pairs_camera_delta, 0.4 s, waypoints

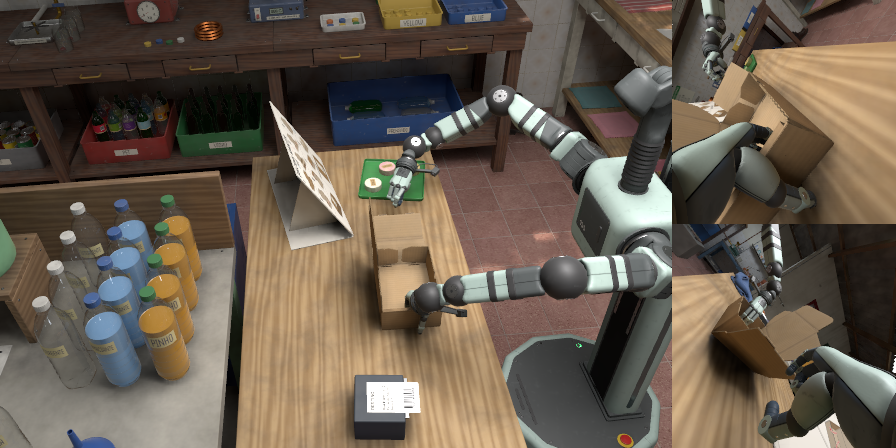R 178 -49 1815, -25 94 22, -28 15 -95, 25, tips 13 13 91, 13 66 91, 5 36 63, -8 34 55. L 211 243 1587, -7 78 63, 5 63 -78, 60, tips 12 -1 105, 17 -71 104, 3 -76 105, -11 -70 102. Base. Camera 2069, -5 -75 -65

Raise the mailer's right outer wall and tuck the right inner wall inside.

R: position x=+11 y=+21 z=+32 rotation rx=+10.3 ry=+5.0 rz=-1.0 grip=+1 thumb thumb_x=+0 thumb_y=+0 thumb_z=+0 index index_x=+0 index_y=-1 index_z=+0 middle middle_x=+0 middle_y=+0 middle_z=+0 ring ring_x=+0 ring_y=+0 ring_z=+0 | L: position x=+2 y=+14 z=+10 rotation rx=-2.0 ry=+0.1 rz=-0.6 grip=-1 thumb thumb_x=+0 thumb_y=-1 thumb_z=+0 index index_x=+0 index_y=-1 index_z=+2 middle middle_x=+0 middle_y=+0 middle_z=+0 ring ring_x=+0 ring_y=-1 ring_z=+0 | base forward=+0 left=+0 turn_left=+0.0
